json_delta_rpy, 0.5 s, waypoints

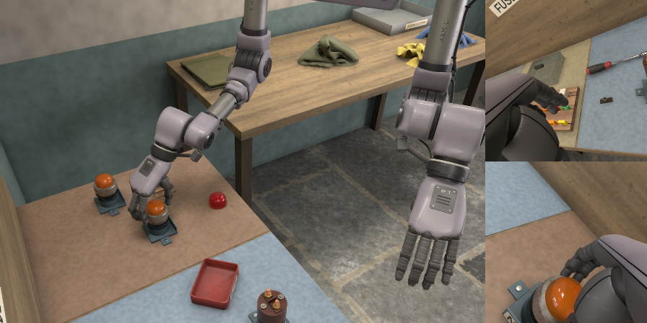R 455 -310 74, -2 -1 -100, 96 -27 -1, 64, tips 15 7 124, 24 86 125, 5 87 126, -11 40 66, -27 37 59. L 497 277 249, 0 0 -100, -100 0 0, 96, tips 15 12 123, 26 -105 124, 5 -106 125, -16 -106 122, -40 -102 103. Base. Camera 1069 230 819, -72 -35 -60, -43 90 0

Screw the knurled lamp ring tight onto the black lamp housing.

{"right": {"position": {"x": 1.2, "y": 1.1, "z": 0.8}, "rotation": {"roll": 0.7, "pitch": -0.7, "yaw": 57.9}, "thumb": {"thumb_x": -0.2, "thumb_y": 0.0, "thumb_z": 0.0}, "index": {"index_x": 0.4, "index_y": 0.5, "index_z": -0.1}, "middle": {"middle_x": 0.0, "middle_y": 0.4, "middle_z": 0.0}, "ring": {"ring_x": 0.0, "ring_y": 0.0, "ring_z": 0.1}, "little": {"little_x": -0.2, "little_y": -0.1, "little_z": -0.2}}, "left": {"position": {"x": 0.2, "y": -0.2, "z": 0.0}}}
